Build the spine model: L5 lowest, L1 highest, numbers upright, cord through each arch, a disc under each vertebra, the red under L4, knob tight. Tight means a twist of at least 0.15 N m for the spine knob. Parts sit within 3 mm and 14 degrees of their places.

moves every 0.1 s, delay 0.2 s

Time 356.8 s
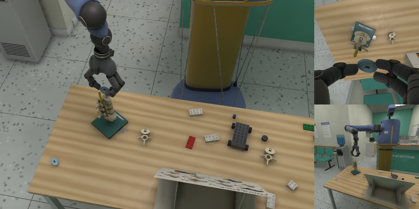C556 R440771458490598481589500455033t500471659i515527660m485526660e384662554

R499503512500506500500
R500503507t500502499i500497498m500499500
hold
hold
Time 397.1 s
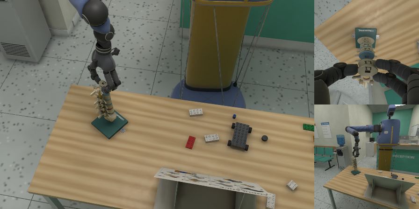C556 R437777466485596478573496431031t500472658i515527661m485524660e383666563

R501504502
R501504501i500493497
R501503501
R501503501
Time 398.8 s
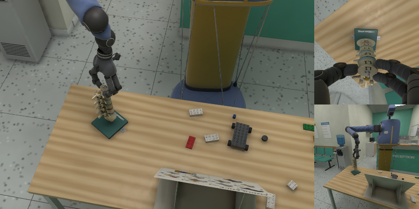C556 R437785466485596478573496431031t500472658i515527661m485524660e383667561

Rt500498500i500502500m500502500
Rt500497500i500504500m500504500
Rt500496500i500505500m500505500
Rt500494501i500507501m500510501
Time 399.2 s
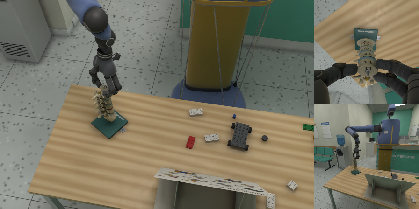C556 R437785466485596478573496431035t500470659i515528661m485526660e383667561

Ri500505500m500507500
Rm500505500
Rt500499500
hold
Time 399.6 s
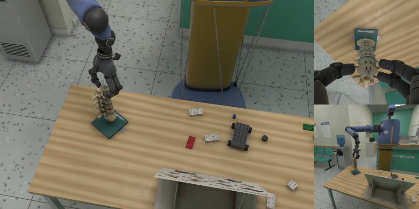C556 R437785466485596478573496431048t500464660i515535661m485534661e383667561

hold
R503494502
R506489505
R514489509501502499500
R523492512501504498500e500496493
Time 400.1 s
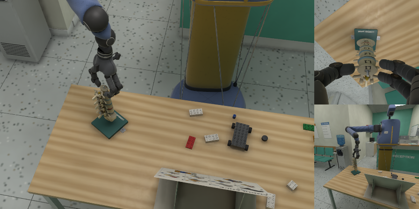C556 R438784467485596478573496431049t500464659i515535661m485535661e383667561

R535501514502506497500e503496480
R545509513502507497500t500504499i500495499m500495499e505498466
R555517510502508497500t500501500i500498500m500498500e510500448
R560519505502508496500t500503499i500497499m500497499
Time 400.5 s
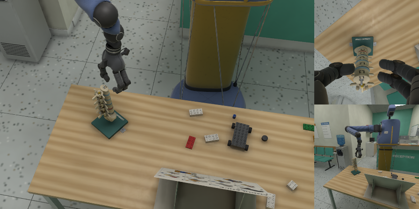C556 R449783472487597481568494427049t500464659i515535661m485535661e384665557

R560519500502507497500t500498500
R559517496503507497500t500501499i500497499m500497499
R558514493502506497500t500502500i500499500m500500501e530507433
R557513490502505497500t500506499i500498500m500498500e533506436
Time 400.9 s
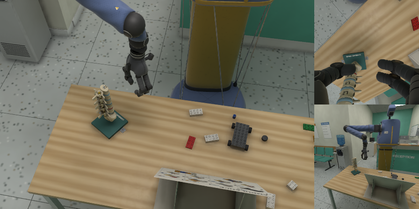C556 R474791473489598484559494419044t500465659i515532660m485532660e391666529

R558512488501505497500t500502500i500500501m500500501e538509439
R559512487501506498500m500499500e541513440
R560514486502506498500e546514442
R562514485502505497500e549515448
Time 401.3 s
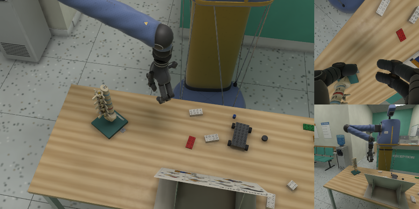C556 R498798467491599487551493414039t500469658i515531660m485531660e407669498

R562515485501505497500e549518454
R562515485501505498500e550519457
R562515486501505498500e552518461
R562516486501505498500e552520466
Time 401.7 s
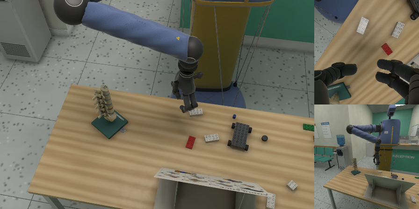C556 R521804461493599490544494410040t500468658i515531661m485531660e430676472

R562516487501505498500e551519470
R562517488501505498500e552521474
R563516487501505498500e551522478
R562517488501505498500e550523482
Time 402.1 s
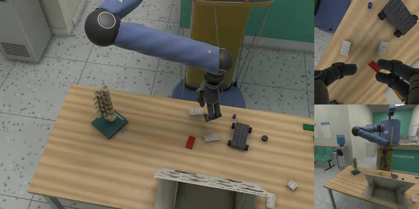C556 R551812454495600494536496407040t500468658i515531661m485531660e455684455

R562517488501505498500e550522485
R563517488501505498500e551521487
R562517488500505498500e551520490
R562517488500504498500e552521493
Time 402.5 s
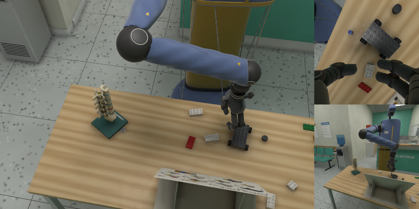C556 R578820449497600497528498404040t500468658i515531661m485531660e480693446

R561516487500504498500e552518495
R559517487501504498500e551519498
R551518488500504498500e544519501
R540519491500503499500e536518503
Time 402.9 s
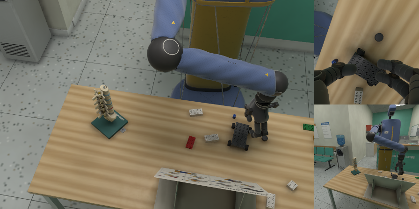C556 R605828443499600499522500402040t500468658i515531661m485531660e504701443

R527517494499502499500e524514503
R514513497
R504508500499500499500
R500503501
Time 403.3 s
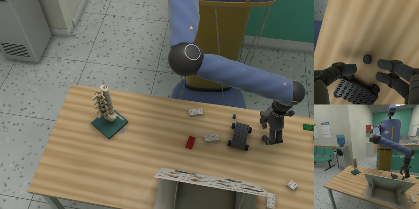C556 R620836440500600501518501402040t500468658i515531661m485531660e521708443

R500500500
hold
hold
hold
hold
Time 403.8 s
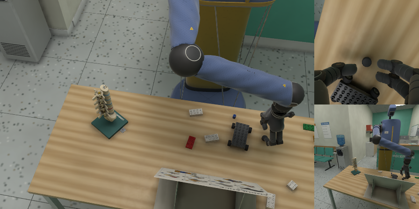C556 R620838439500600500518500402040t500468658i515531661m485531660e522710444

R500500501
hold
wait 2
R500504501
R500509500
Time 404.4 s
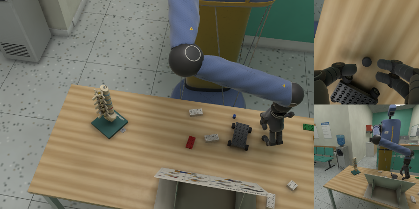C556 R620838439501600500518500402040t500468658i515531661m485531660e521710444

R500513500
R500515501500500501500
R500515502
R501513501
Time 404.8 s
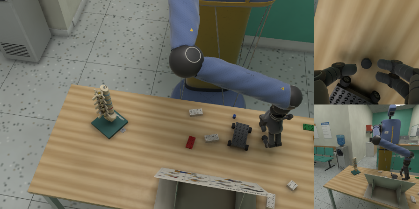C556 R620842439500600500518500402040t500468658i515531661m485531660e522712445

R501510500
R501507501t500504500i500495500m500496500e503502501
R501504501t500512500i500487500m500488500
Rm500488500
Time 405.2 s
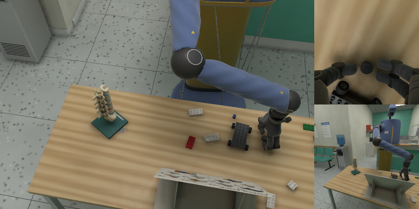C556 R620848439499600500518500402040t500468658i515531661m485531660e523716446

R501500501t500509500i500487499m500488500
Rt500499500i500499499m500495500
Rt500495500i500498499m500500499
Rt500498498i500498498m500500499
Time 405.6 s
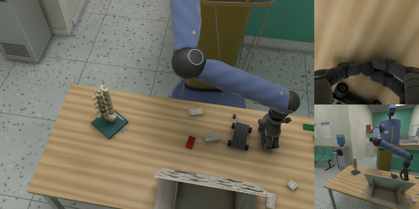C556 R620849439500600500518500402018t500478659i515519661m485518661e524716446

Rt500502497i500496498m500498498
R500495501t500504497i500495497m500496498
R499488501t500502499i500497499m500498499
R495479501t500503500i500496500m500497500
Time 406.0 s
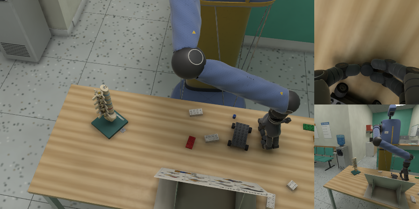C556 R620849439500600500518500402019t500476657i515518659m485517659e524716446

R488471503500499500500i500496500
R476464504t500504499i500495499m500497499e471477493
R465462506500498500500t500505499m500496499e462473494
R456463508501497500500t500505498i500495498e453474497
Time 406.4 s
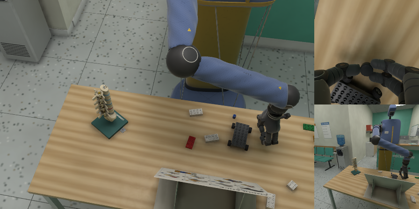C556 R616839440500600500519500402018t500476658i515517660m485516660e519712445

R449466510501496501500e447474500
R446470510501496501500t500507497i500493497m500495498e445477504
R445472509501495501500t500507498e444476507
R444474510501495501500e442478511
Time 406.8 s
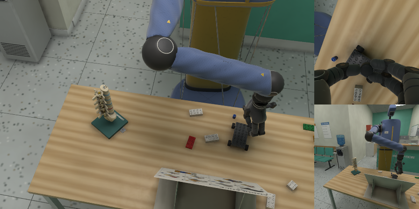C556 R596824443500600499523499403017t500477658i515517660m485515660e499700443

R443475510501495501500e442478514
R442477511501495501500e441479518
R443477510501494501500e443479521
R443478510501494501500e443477524
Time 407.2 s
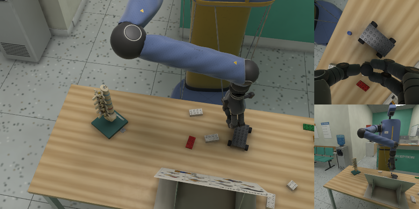C556 R572813447500600499530499405016t500477659i515517660m485515660e475690447

R443478510501494501500e443478528
R443478510501494500500e444479533
R443478510501494500500e444479537
R443479511501494501500e445481540
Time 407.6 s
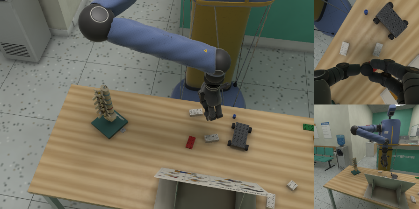C556 R547804451500600499539499408016t500477659i515517660m485515660e450681458

R442479511501494501500e447482544
R443478510501494501500e449482547
R443478510500494501500e451483551
R444477510500494501500e453484554
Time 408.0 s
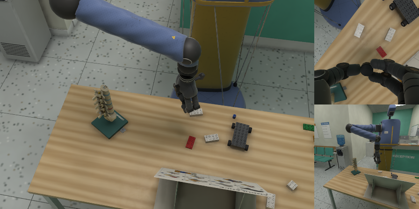C556 R521795455501600500547499412016t500477659i515517660m485515660e427672475

R443478510501494500500e457485558
R443478510501494500500
R444479510500494501500
R443479510500494501500
